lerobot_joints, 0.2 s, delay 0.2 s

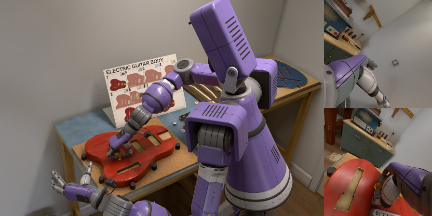R joints 96 16 -108 91 49 -41 46, 475 91 64, 1 -2 -100, 65 76 -1, 11, tips 17 29 107, 18 65 108, 6 44 68, -10 41 60. L joints 6 26 48 115 83 -51 54, 430 431 310, 72 -70 1, -69 -71 12, 96, tips 15 12 123, 21 -106 124, 4 -106 125, -13 -107 122. Torso joints 491. Base. Camera -185 1080 1181, 35 -74 -58, -89 -46 5
{"right_j1.pos": 95.5, "right_j2.pos": 15.9, "right_j3.pos": -107.8, "right_j4.pos": 90.8, "right_j5.pos": 49.0, "right_j6.pos": -40.5, "right_j7.pos": 46.1, "right_grip.pos": 11, "right_thumb_x.pos": 17.2, "right_thumb_y.pos": 28.7, "right_thumb_z.pos": 106.6, "right_index_x.pos": 17.9, "right_index_y.pos": 64.7, "right_index_z.pos": 108.2, "right_middle_x.pos": 6.3, "right_middle_y.pos": 44.0, "right_middle_z.pos": 67.7, "right_ring_x.pos": -9.9, "right_ring_y.pos": 40.9, "right_ring_z.pos": 60.4, "left_j1.pos": 5.6, "left_j2.pos": 26.2, "left_j3.pos": 48.4, "left_j4.pos": 114.9, "left_j5.pos": 83.2, "left_j6.pos": -50.6, "left_j7.pos": 54.3, "left_grip.pos": 100, "left_thumb_x.pos": 15.0, "left_thumb_y.pos": 12.0, "left_thumb_z.pos": 123.1, "left_index_x.pos": 21.1, "left_index_y.pos": -105.6, "left_index_z.pos": 124.2, "left_middle_x.pos": 4.0, "left_middle_y.pos": -106.2, "left_middle_z.pos": 125.3, "left_ring_x.pos": -12.5, "left_ring_y.pos": -106.9, "left_ring_z.pos": 121.5, "t1.pos": 490.9, "forward.pos": 0.0, "left.pos": 0.0, "turn_left.pos": 0.0}

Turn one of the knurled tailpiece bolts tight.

{"right_j1.pos": 99.9, "right_j2.pos": 14.2, "right_j3.pos": -112.8, "right_j4.pos": 81.2, "right_j5.pos": 91.5, "right_j6.pos": -28.0, "right_j7.pos": -9.6, "right_grip.pos": 11, "right_thumb_x.pos": 16.8, "right_thumb_y.pos": 28.3, "right_thumb_z.pos": 106.6, "right_index_x.pos": 17.9, "right_index_y.pos": 64.9, "right_index_z.pos": 108.1, "right_middle_x.pos": 6.3, "right_middle_y.pos": 43.5, "right_middle_z.pos": 73.1, "right_ring_x.pos": -9.9, "right_ring_y.pos": 40.5, "right_ring_z.pos": 65.6, "left_j1.pos": 5.6, "left_j2.pos": 26.2, "left_j3.pos": 48.4, "left_j4.pos": 115.0, "left_j5.pos": 83.1, "left_j6.pos": -50.6, "left_j7.pos": 54.4, "left_grip.pos": 100, "left_thumb_x.pos": 15.0, "left_thumb_y.pos": 12.0, "left_thumb_z.pos": 123.1, "left_index_x.pos": 21.1, "left_index_y.pos": -105.6, "left_index_z.pos": 124.2, "left_middle_x.pos": 3.9, "left_middle_y.pos": -106.2, "left_middle_z.pos": 125.3, "left_ring_x.pos": -12.6, "left_ring_y.pos": -106.9, "left_ring_z.pos": 121.5, "t1.pos": 490.5, "forward.pos": -0.1, "left.pos": -0.2, "turn_left.pos": 0.0}
